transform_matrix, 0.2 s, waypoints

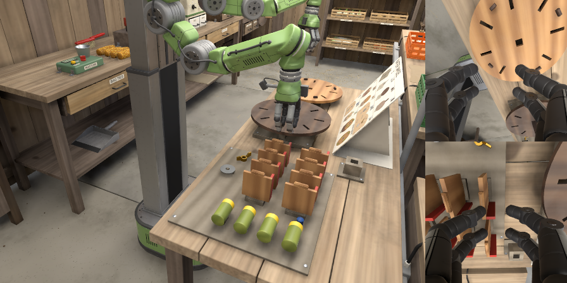R 509 -220 953, 7 0 -100, 0 100 0, 26, tips 18 -21 147, 18 21 147, -18 21 146, -18 -21 147. L 401 443 1026, -5 -13 -99, 94 -34 0, 50, tips 18 33 147, 18 -33 147, -18 -33 147, -18 33 147. Base. Camera 680 -1100 1414, -37 77 -52, 90 44 1
right matrix: -0.998 0.002 0.068 0.509 0.002 1.000 0.004 -0.220 -0.068 0.004 -0.998 0.953; gripper: 0.026; thumb: 0.018 -0.021 0.147; index: 0.018 0.021 0.147; middle: -0.018 0.021 0.146; ring: -0.018 -0.021 0.147
left matrix: 0.341 0.939 -0.050 0.401 0.930 -0.345 -0.128 0.443 -0.137 -0.003 -0.991 1.026; gripper: 0.050; thumb: 0.018 0.033 0.147; index: 0.018 -0.033 0.147; middle: -0.018 -0.033 0.147; ring: -0.018 0.033 0.147
base: 0.000 0.000 0.000

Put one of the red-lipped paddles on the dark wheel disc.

right matrix: -1.000 0.004 0.011 0.496 0.004 1.000 0.000 -0.242 -0.011 0.000 -1.000 0.942; middle: -0.018 0.020 0.146; ring: -0.018 -0.020 0.146
left matrix: 0.341 0.939 -0.051 0.401 0.930 -0.345 -0.129 0.443 -0.138 -0.003 -0.990 1.026
